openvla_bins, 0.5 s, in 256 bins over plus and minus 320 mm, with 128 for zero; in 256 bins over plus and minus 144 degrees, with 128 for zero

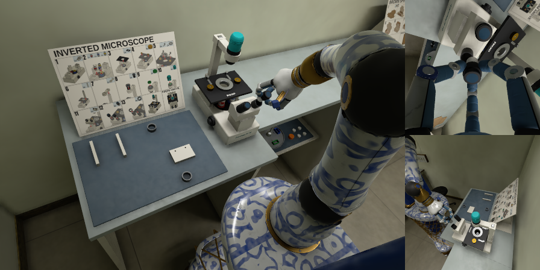R 206 -128 793, -36 16 92, -33 -94 4, 23, tips 0 -20 145, 17 9 145, -18 10 145. Base. Camera 754, 14 -61 -78

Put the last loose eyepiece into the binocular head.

130 131 133 128 128 128 15 128 128 128 128 128 128 128 128 128 128 128 128
